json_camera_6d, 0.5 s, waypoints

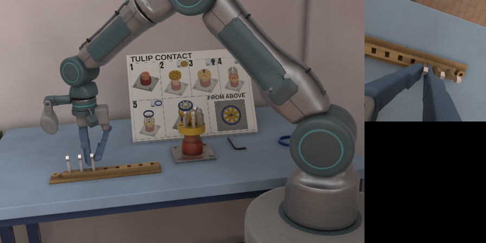R -247 104 1132, 5 95 31, -99 9 -13, 7. Camera 491, -4 -95 -32
{"arm": {"position": [-0.247, 0.104, 1.132], "rotation": [0.148, 0.300, -0.942, -0.988, 0.092, -0.126], "gripper": 0.007}}

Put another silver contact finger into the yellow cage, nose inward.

{"arm": {"position": [-0.239, 0.020, 1.111], "rotation": [0.233, 0.345, -0.909, -0.972, 0.068, -0.224], "gripper": 0.000}}
